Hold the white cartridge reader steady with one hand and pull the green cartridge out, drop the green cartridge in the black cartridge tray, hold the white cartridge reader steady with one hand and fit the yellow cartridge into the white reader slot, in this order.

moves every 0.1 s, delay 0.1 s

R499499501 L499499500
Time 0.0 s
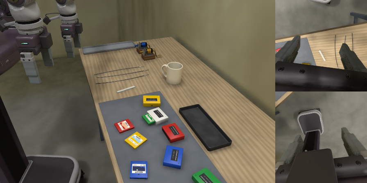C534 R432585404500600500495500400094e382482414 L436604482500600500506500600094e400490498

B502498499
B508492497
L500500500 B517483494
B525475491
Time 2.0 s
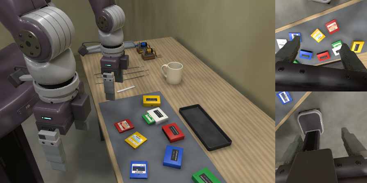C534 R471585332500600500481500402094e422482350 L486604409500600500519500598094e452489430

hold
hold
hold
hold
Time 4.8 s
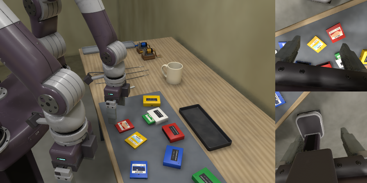C534 R472612334501600500482500402075e422508350 L487630410500600500524500597094e452516430

R512508537499493496500 L516500512499525499500
R516510546500491495500 L521501515499532498500
R518511551500489494500 L524501517499537498500
R519512553501489493500 L525501518499539498500
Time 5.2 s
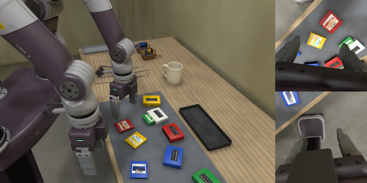C534 R478616350507600499494499400073e425509354 L494631415502600498560501580094e456517432

R520513554501489493500 L525501518498539498500
R520512554502489493500 L525501518498539498500
R519512554502488493500 L526501518498538498500
R519512554502488493500 L525501517498538499500
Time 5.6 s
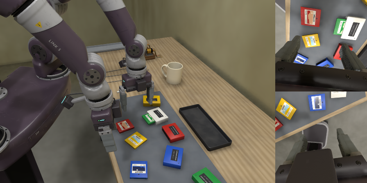C534 R486621372516599500510499400073e432512361 L505631423501600494594501534094e462519437

R519513554502488494500 L525500517498539499500
R519513554503489494500 L525500517498539499500
R519512554503489493500 L525501518498539500500
R519512554503489493500 L525501517498539500500
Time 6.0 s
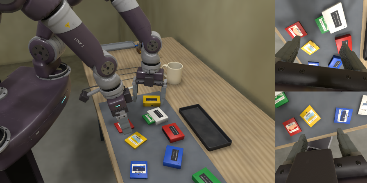C534 R495627395524597505526499403073e440518372 L517632430497600491598501478094e470524441

R519513553504488494500 L525501517498539500500
R520515552504488494500 L524503517498538500500
R520518550504490494500 L523508516499537500500
R518523542503492495500 L518516512499531500500
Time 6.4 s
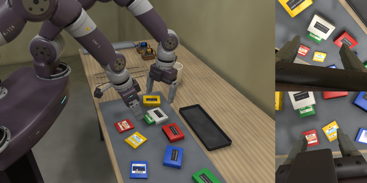C534 R504633417530595513541499409073e446526383 L527633438490599491570500429094e479531445

R516526530502494496500 L511523507499522500500
R512523517 L504523502500512500500
R507518507 L499518499
R502509501 L497509498
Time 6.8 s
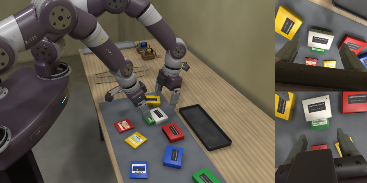C534 R510643429532593517547499412073e453537392 L532643441487599493547500412094e486540446

hold
hold
hold
hold
hold
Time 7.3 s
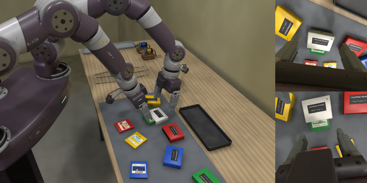C534 R510645429533593517547500412073e454539392 L531644441488599493548500412094e487541446

L498498499
hold
R498498499
hold
R499499499
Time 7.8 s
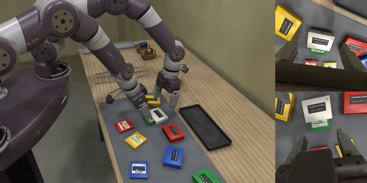C534 R510645429533593517547500412073e454539392 L531644440488599493548500412094e487541446

hold
R500502500 L498502498
R502508502501500500500 L496509497
R505516504 L493518496
R508522506 L492527495
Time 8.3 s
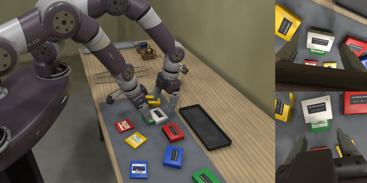C534 R511646429533593518547500412073e455541393 L531646440487599494548500412094e487542446

R508523505 L493528495
R506518504 L495522497
R503511502 L497513498500501499500
R500504500
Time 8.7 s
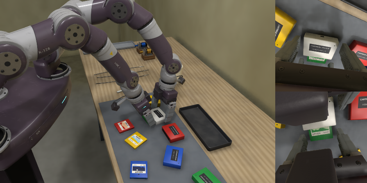C534 R515656432532593518547500412073e459549396 L529657439487599493548500412094e490548445

L498500499
hold
R499499500500500500460 L499499500500500500460
R499499500500500500460 L499499500500500500460
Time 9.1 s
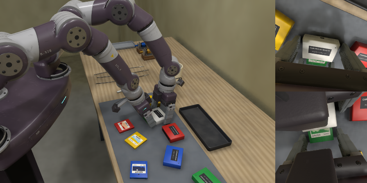C534 R515657432533593518547500412073e460550396 L528658438488599494547500412094e490548445

R499499499500500500460 L499499499500500500460
R499499499500500500490 L499499499500500500490
R499499500500500500490 L499499499500500500490
R499499500500500500490 L499499499500500500490
